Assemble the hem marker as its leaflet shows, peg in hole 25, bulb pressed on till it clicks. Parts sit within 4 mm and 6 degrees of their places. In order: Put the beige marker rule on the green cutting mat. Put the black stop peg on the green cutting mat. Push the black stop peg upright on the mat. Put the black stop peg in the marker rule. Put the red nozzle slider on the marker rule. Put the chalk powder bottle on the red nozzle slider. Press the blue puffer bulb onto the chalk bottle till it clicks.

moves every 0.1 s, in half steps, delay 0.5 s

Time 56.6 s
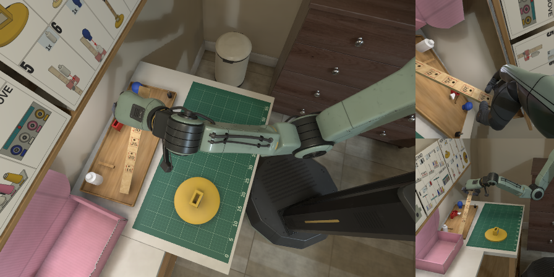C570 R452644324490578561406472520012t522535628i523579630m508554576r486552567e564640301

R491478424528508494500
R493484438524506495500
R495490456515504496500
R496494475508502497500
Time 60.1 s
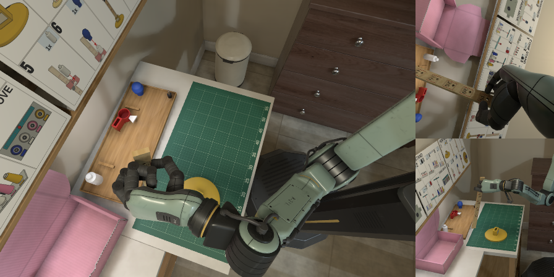C570 R469614281456530585410480460012t523535629i523578631m508554576r486552567e582646289

R537484490506466495500
R537486490506464495500
R533492490508468494500
R527498492506472495500
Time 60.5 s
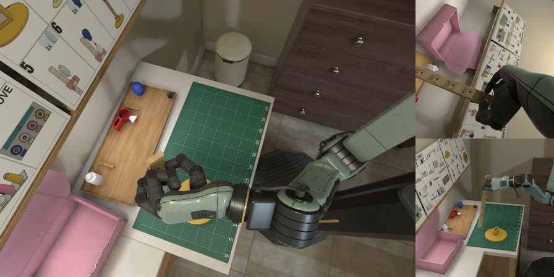C570 R477610277435526571424486436012t523535629i523578631m508554576r486552567e592651297

R521506494505480496500
R512516496503488498500
R506518498500494497500
R501516502
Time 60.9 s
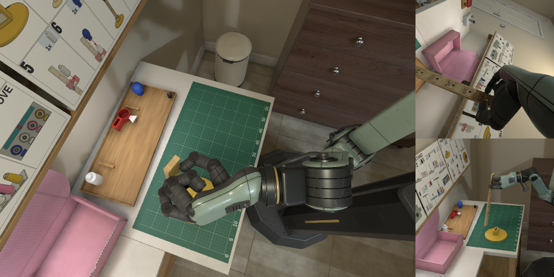C570 R485607274419524553444493417012t523535629i523578631m508554576r486552567e598653302

R500510500
hold
hold
hold
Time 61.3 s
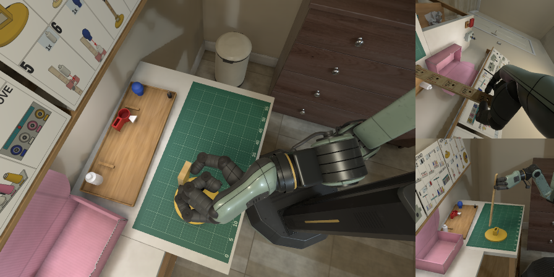C570 R489609272413524542456497410012t523535629i523578631m508554576r486552567e602654306

hold
hold
hold
hold
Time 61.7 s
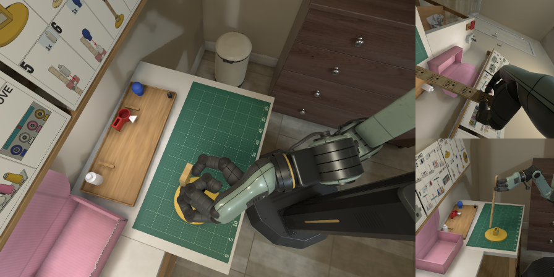C570 R489610272413525542456497410012t523535629i523578631m508554576r486552567e603654306

hold
hold
R500498500
hold
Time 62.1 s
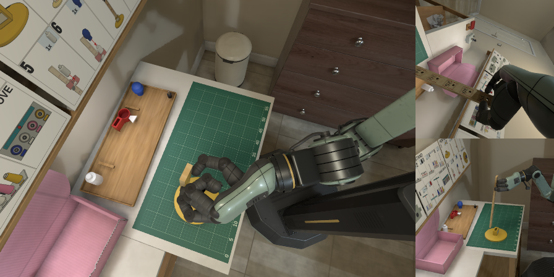C570 R489610272413525542456497410012t523535629i523578631m508554576r486552567e603654306

R500498500
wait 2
R502500499499500498500
R502500499498500494500
R500498497497502490500
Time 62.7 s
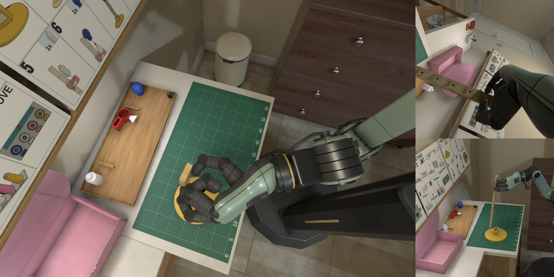C570 R489610272413525542456497410012t523535629i523578631m508554576r486552567e603654306

R500498497495504486500
R500500497496502488500
R502500499497502492500
hold
R500498500499500498500
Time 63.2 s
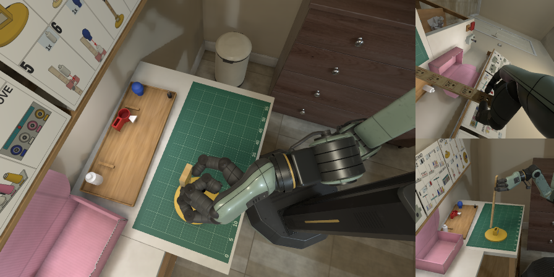C570 R489610272414529542456498410012t523535629i523578631m508554576r486552567e600653305

hold
R500500500
Rt500511495
hold
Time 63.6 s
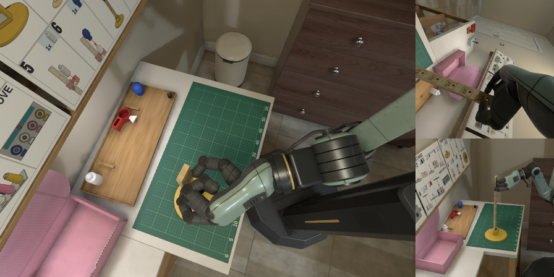C570 R490611272417535542454498411012t523535629i523578631m508554576r486552567e597653303

hold
hold
R500504500
R500506500500500497500
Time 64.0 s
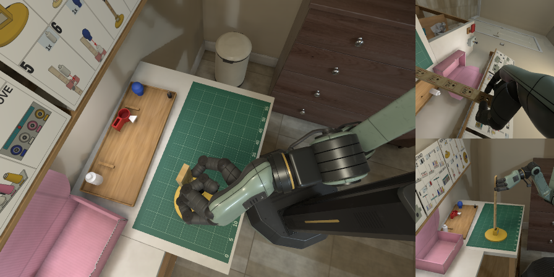C570 R489611272417536542454498411012t523535629i523578631m508554576r486552567e596652302

R502506499499502496500
R502506499
R500510500
R501512502
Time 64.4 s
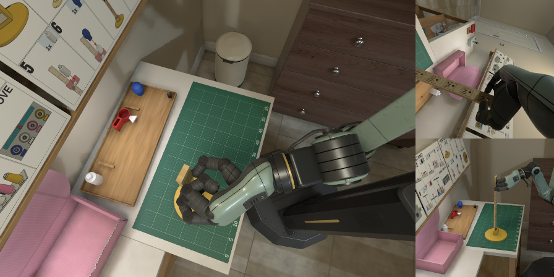C570 R490611272417536542454498411012t522535629i523578631m508554576r486552567e597653303

R501510502
R500512500
R500516500
R500498500
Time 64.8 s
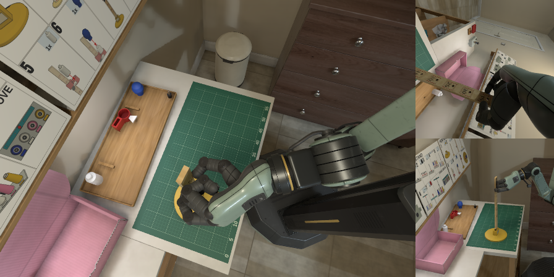C570 R490613271418538543453499411012t522535629i523578631m508554576r486552567e597653303

R498494501
hold
hold
hold
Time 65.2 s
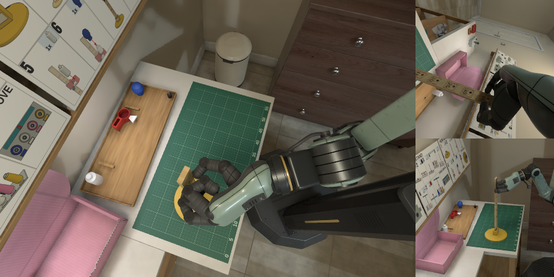C570 R490614271418537543453498412012t520535629i523578631m508554576r486552567e599653304

hold
R500498500
R500496500
R501494502
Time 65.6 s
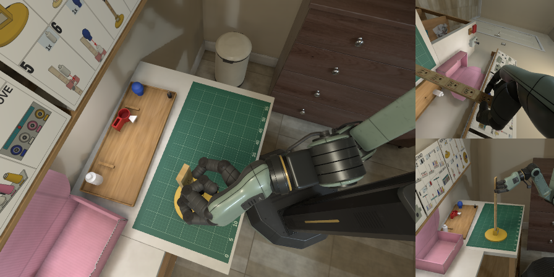C570 R490614272418538543453499412012t522535629i523578631m508554576r486552567e598653303

R501492502
R502494503
R501496504
hold
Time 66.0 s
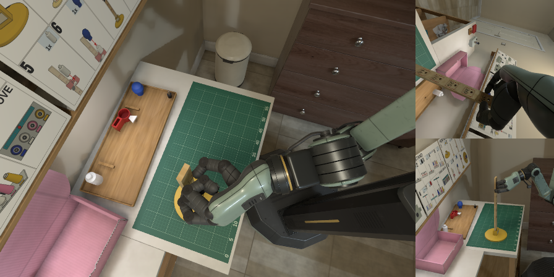C570 R490613272418538543453499412012t522535629i523578631m508554576r486552567e597653303

hold
hold
hold
hold
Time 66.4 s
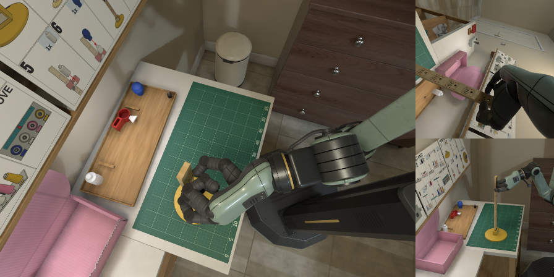C570 R490612272418538543453499412012t522535629i523578631m508554576r486552567e597653303

hold
hold
hold
R500500497502498499500
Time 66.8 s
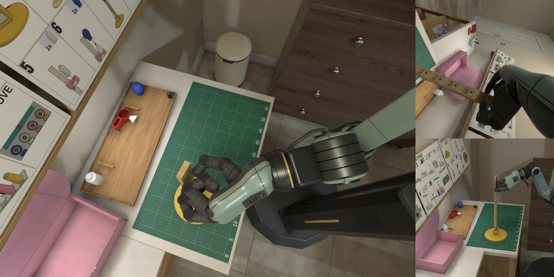C570 R490612272418538543453499412012t522535629i523578631m508554576r486552567e597653303

hold
R500502497503498498500
R500502497
hold
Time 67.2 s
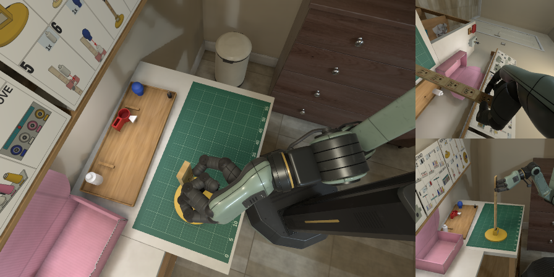C570 R490612272418538543453499412012t522535629i523578631m508554576r486552567e597653303

R500500500
R500500500
hold
hold
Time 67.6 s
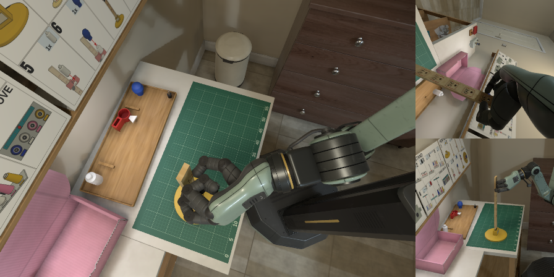C570 R490613272418538542455501411012t522535629i523578631m508554576r486552567e596652302

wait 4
R501502502
R502502503
R502502503
R501504502
R500508500
R500510500
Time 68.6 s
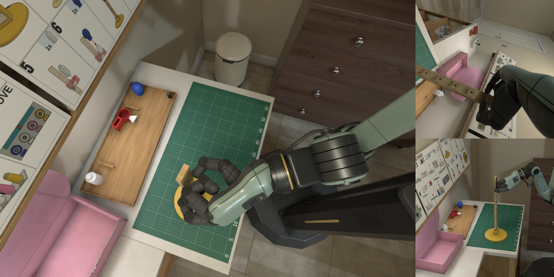C570 R490613272418538542455501411012t522535629i523578631m508554576r486552567e596652302

R500510500
R500510500
R500512500
R500512500
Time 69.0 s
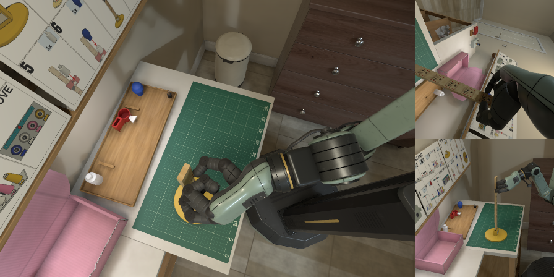C570 R490614272418538542455501411012t522535629i523578631m508554576r486552567e597653303

R502510499
R502510499
R500510500
R500510500
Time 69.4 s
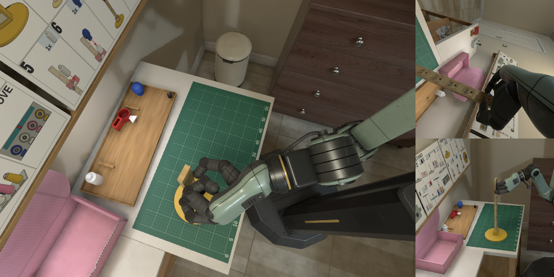C570 R490617272418538542455501411012t522535629i523578631m508554576r486552567e599653304

R500512500
R500512500
R500510500
R502510499
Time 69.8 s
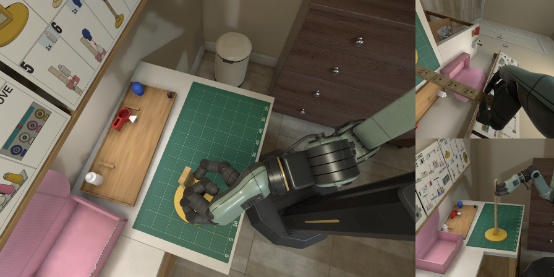C570 R490619272418538542455501411012t522535629i523578631m508554576r486552567e601654305

R502512499
R500510500
R500508500
R500506500
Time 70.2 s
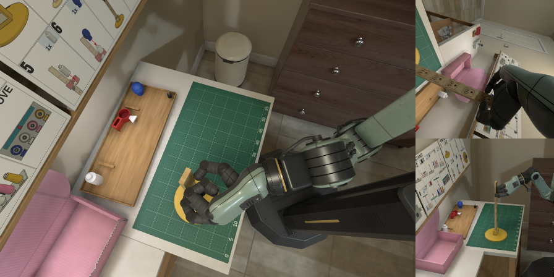C570 R490622272418538542455501411012t522535629i523578631m508554576r486552567e603654306

hold
R500504500
R500504500502500499500
Rt502510496i502490495
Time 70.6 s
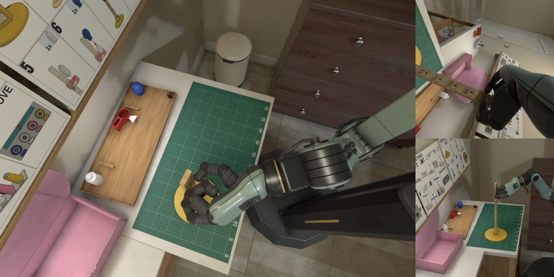C570 R490624272418538542455501411012t522535629i523578631m508554576r486552567e605654307

hold
Ri502490496
Rt503505503i500497506m500500501r500499500
Rt501489516i497516518m500499505r500498503
Rt494467520i496538518m500500507r500497507
Rt496456513i498543508m500501509r500498509
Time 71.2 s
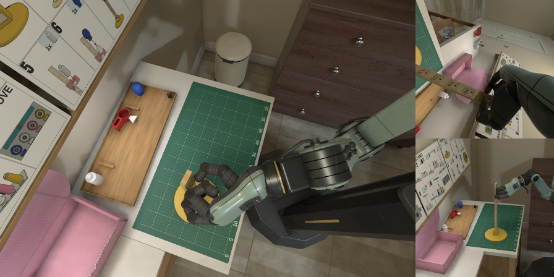C570 R490624272418538542455501411012t521535629i523578631m508554576r486552567e605654307

Rt500469502m500500507r500498508
R500500500t501485498i500509498m500499506r500499506
Rt500493498r500500503
hold
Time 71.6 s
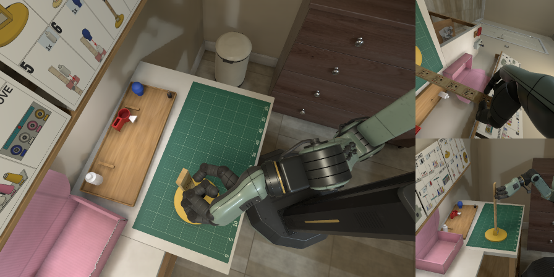C570 R490624272418538542455502411023t523529641i521589646m508553579r486550569e605654307

R503500500i500501500m500500501
R508500497
R515500494
R526502491
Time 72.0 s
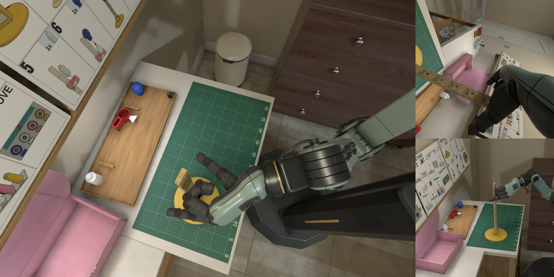C570 R490624272418538543455502411079t520490648i520624649m508553588r486548579e605654307

R537506492494498499500t500507501i500497501
R546518505489496498500t500511501i500494501
R550532523485498496500t500512501i500491501
R548546544478500494500t500511500i500491500
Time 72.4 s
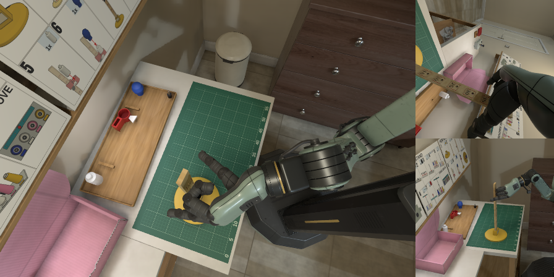C570 R491624271418538542455502411082t519487647i519624649m508553590r486548580e606654308

R540556560472504493500t500510500i500491500
R531558572471512492500t500510500i500491500
R523558578474518492500t500510500i500490500
R514552585478522494500t500511500i500490500
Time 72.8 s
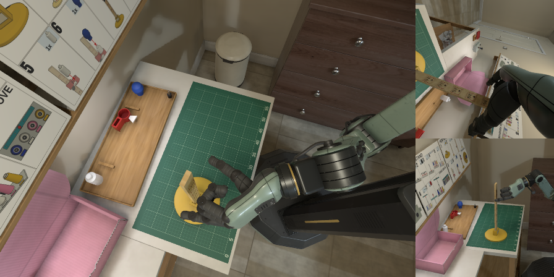C570 R500628271418541539456497410070t520496649i520618650m508553590r486548580e617655314

R504544589483526498500t500510500i500490500
R491536592491530502500t500510500i500489500
R478534591498532504500t500509500i500489500
R462534586505530504500t500509500i500489500
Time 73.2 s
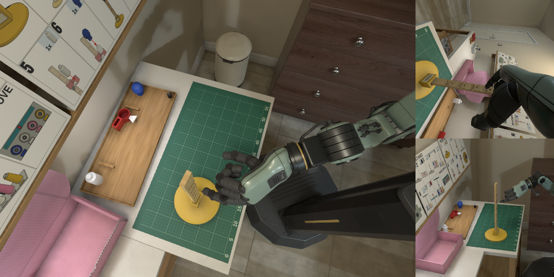C570 R508640285422553534451482415051t520509649i520605650m508553590r486548580e638652321

R450538580510528503500t500509500i501489500
R438544574512528499500t500508500i500494500
R432548566509526496500t500503500i500495500
R430550560508524494500t500499500
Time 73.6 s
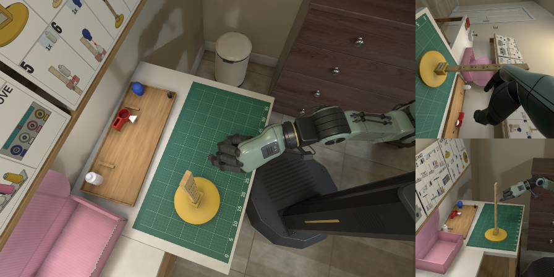C570 R508650305430559542435473429031t520522649i520592650m508553590r486548580e646650318

R429554558508524491500t500504499i501493499m500500499r500500499
R427552560506524488500t500502500i500499500m499500500r501500500
R428550561503524488500t500502500m500500501r500500501
R428548564502526489500m500500501r500500501
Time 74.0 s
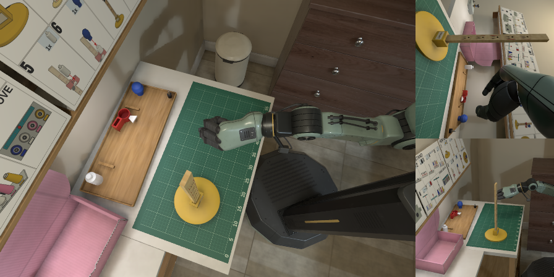C570 R497659323441556558421476443015t520532649i520580650m508553590r486548580e635653314

R429546566500526487500i500501500
R432540569500528487500
R436536571500528487500
R445528564500526487500
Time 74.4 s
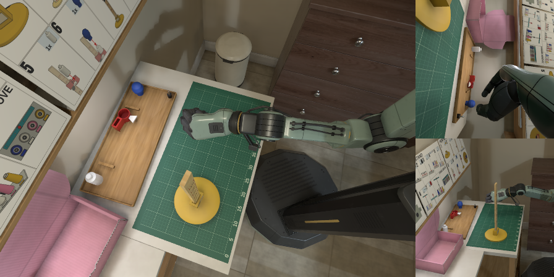C570 R482671337457557570411484458011t520534649i521576650m507552589r487548580e616655313

R458518551500520490500
R471508534499514496500
R483502520500508497500
hold
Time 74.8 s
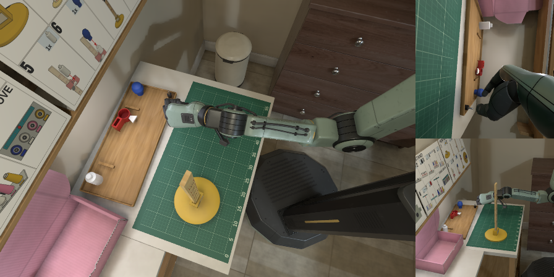C570 R468682353478560577403493478011t520534649i521578650m508553590r487548580e593652315

R497498500
hold
hold
hold
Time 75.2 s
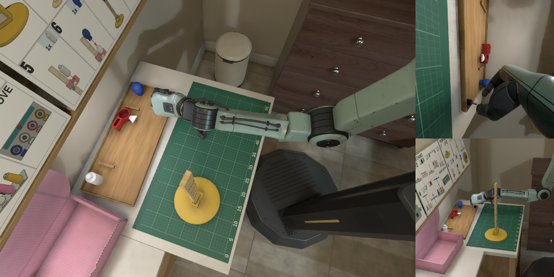C570 R461686363493562578400499492012t520534649i521578650m508553590r487548580e580649316

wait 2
R499504506
R500512513
R498522521
R500526527t500502500i500498500
R499524526t500505500i501495500
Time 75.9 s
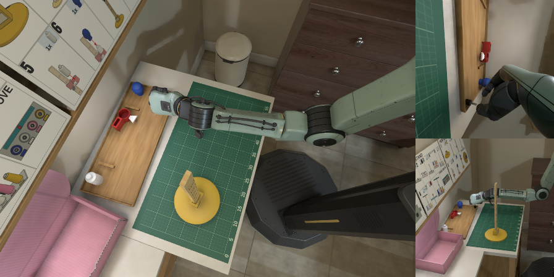C570 R461686364494561579400500492012t520534649i521578650m508553590r487548580e580648316

R498520521t500502500i500498500m500500499r500500499
R500512513t500507498i501492498m500500498r500500498
R499506506t500502500i500499500m500500499r500500499
Rt500503499i500496499
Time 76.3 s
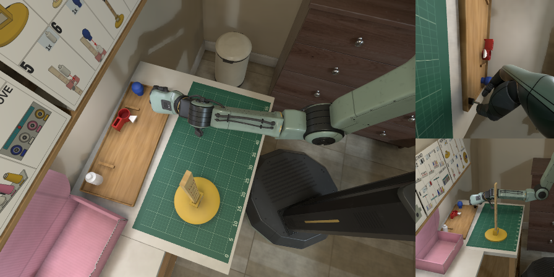C570 R460690368494561579400500492011t520535649i521577650m508553590r487548580e579648318

Rt500507498i501493498m500500497r500500497
Rt500498500i500501500m500500501r500500501
Rt499497501i499505501
Rt500495502i499506502
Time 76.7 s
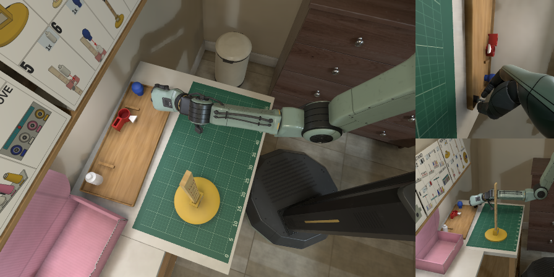C570 R460694371494561579400500492002t520541648i522571649m508553589r487548579e578648319

Rt500498501
hold
Rt500501500i500499500
Rt500502500i500497500
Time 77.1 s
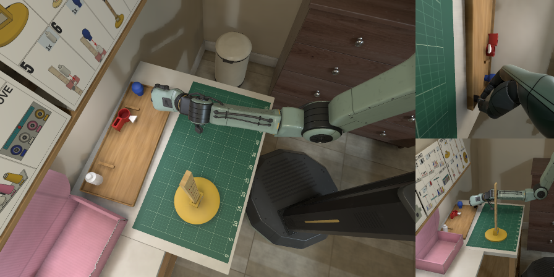C570 R460694371493561579400500492001t520541648i522571649m508553589r487548579e578648319

Rt500505500i501494500
Rt500505500i501494500
Rt500505500i501493500
Rt500505500i501494500
Rt500501500i500496499
R500502500499502498500t501505498i501493497m500500499r500500499
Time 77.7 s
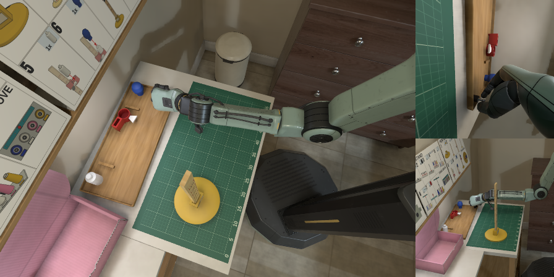C570 R460694371493561579400500492001t519541649i521570651m508553590r487548580e578648319

Rt501510496i501492497m500499496r500500496
R500500500500500500500t502513496
Rt502511497i501496498m500500496r500500496
Ri501496498m500500496r500500497
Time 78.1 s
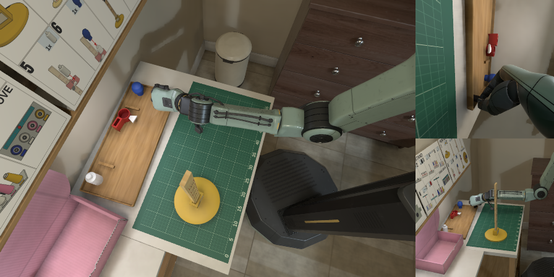C570 R460693371493561579400500492000t519543650i522565651m508553590r487548580e578648319

Rt502511497i501496498m500500496r500500497
Rm500500496r500501497
hold
R500498500m500500496r500501497
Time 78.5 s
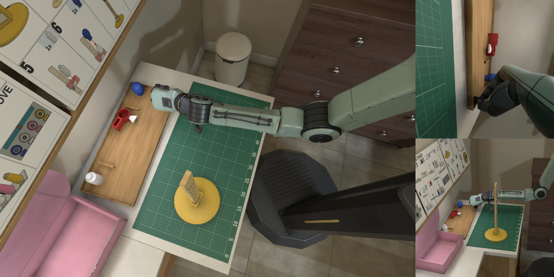C570 R460694371494562578400500492000t519542649i522562650m508552585r487549576e578648319

R502494499
R502484499m500501497r500501497
R502474496
R506470485496500498500
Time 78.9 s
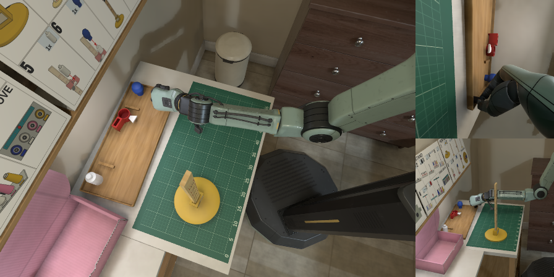C570 R460693371494562578400500492000t519542649i523562650m508552580r487549572e578648319

R511468474490498497500i500497498m500501499r500501499
R517472460483496498500
R524480445476496498500
R528492437469496496500
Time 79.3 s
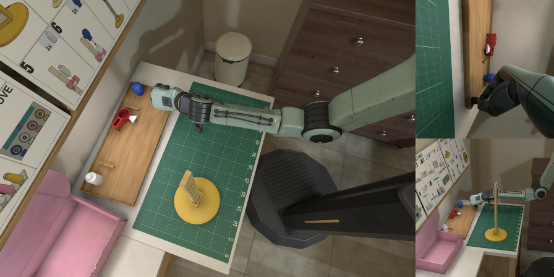C570 R460690371494562578400500492000t519542649i523561650m508553577r487551568e579648319

R530500430465496494500t503512496
R530504427464494492500
R529506426462494493500
R529506426462494493500
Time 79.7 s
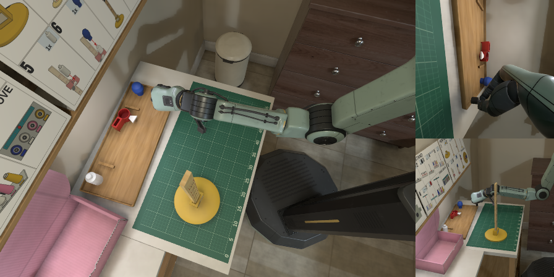C570 R464685361493571570401501489000t519542649i522562650m508554576r487552567e583649317

R530506427461494492500
R530506427461494492500
R529508428462494493500
R528510431462494493500
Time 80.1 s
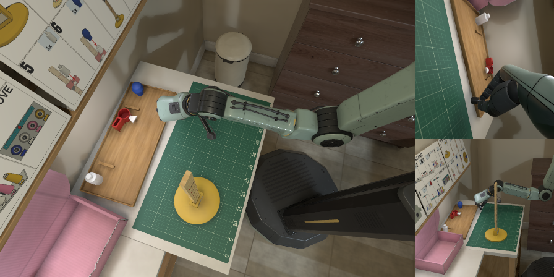C570 R471686345494587549401502485000t519542649i522562650m508554576r487552567e587651316

R526512435465496494500
R522512449471496494500
R517514462479496496500
R509514478488498497500
